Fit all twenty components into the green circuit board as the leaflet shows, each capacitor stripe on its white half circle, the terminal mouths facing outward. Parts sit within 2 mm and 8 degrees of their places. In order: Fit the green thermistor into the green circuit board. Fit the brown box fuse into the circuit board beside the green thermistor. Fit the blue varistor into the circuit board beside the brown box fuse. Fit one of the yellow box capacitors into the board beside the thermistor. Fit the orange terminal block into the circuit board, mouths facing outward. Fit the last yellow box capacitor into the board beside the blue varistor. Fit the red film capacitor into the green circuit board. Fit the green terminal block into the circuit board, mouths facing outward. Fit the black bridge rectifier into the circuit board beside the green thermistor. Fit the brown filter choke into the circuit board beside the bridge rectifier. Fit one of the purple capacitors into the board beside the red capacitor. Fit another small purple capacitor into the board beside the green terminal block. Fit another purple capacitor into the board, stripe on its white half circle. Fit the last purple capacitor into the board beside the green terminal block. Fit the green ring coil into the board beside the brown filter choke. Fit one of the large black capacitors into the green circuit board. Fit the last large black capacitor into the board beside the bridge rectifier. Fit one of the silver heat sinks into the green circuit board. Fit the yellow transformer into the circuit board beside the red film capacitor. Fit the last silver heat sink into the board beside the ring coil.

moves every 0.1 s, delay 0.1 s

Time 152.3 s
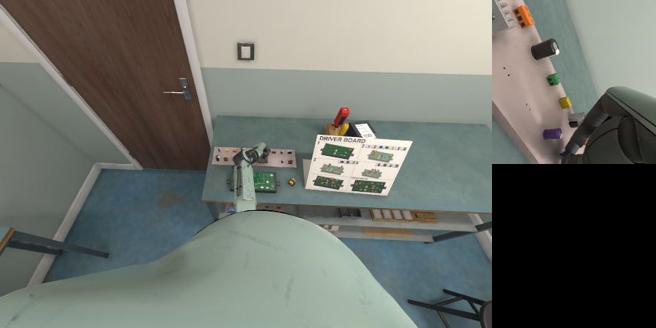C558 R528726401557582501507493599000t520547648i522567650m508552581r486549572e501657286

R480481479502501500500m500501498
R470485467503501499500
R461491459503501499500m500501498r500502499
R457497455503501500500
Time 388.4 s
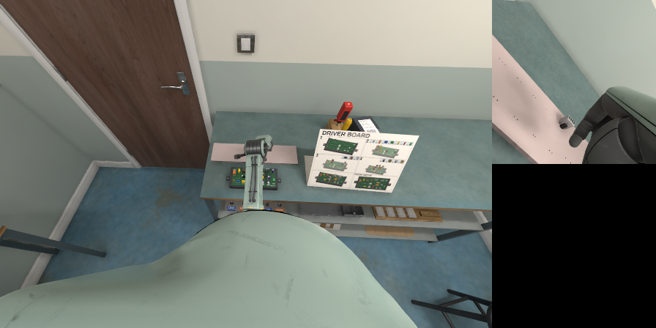C558 R525703396532595502508495600016t520531648i520581650m508552589r487549579e505659279

R508504542501501494500
R506507533501500495500
R504510521
R502510511501500499500
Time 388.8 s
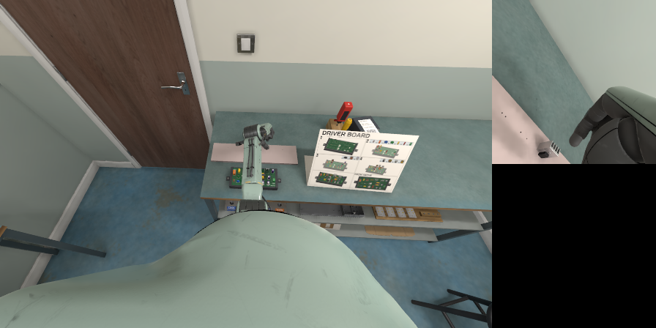C558 R529705415541591500508496600018t519530649i521582650m508552589r487549579e505650298

R501506503501500499500
R500502500
hold
hold
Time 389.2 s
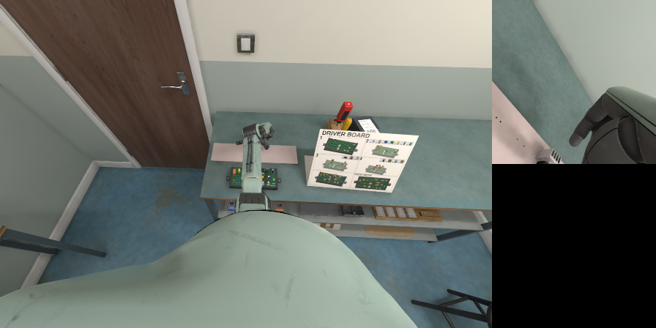C558 R530707418542591501508495600018t519530649i521582650m508552589r487549579e505648301

R500505500t500503500i500498500
R500510500t500505500i500495500
R500512500i500495500
R500511500t500504499i500497499
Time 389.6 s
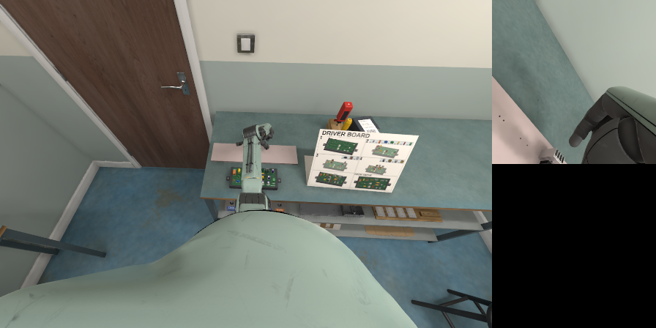C558 R530710418542591501508495600015t520533649i521581650m508552589r487549579e505648301

R500509500t501508498i501494498m500500498r500500498
R500507500t500501500i500499500m500500501r500500501
Rr500500501
hold
